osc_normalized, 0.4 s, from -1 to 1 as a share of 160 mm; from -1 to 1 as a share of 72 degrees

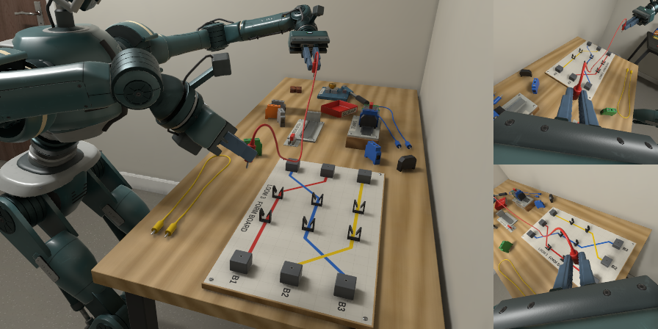R 550 -230 226, 50 57 -65, 74 -67 -2, 12. L 545 356 236, 36 -79 -49, -91 -42 0, 12. Base. Camera 748 -785 498, -29 84 -45, 94 33 1

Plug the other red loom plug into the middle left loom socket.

[-0.008, -0.051, -0.013, 0.009, -0.004, 0.014, 1.00, -0.007, -0.036, -0.014, 0.000, 0.000, 0.000, 0.99, -0.002, 0.001, 0.000]
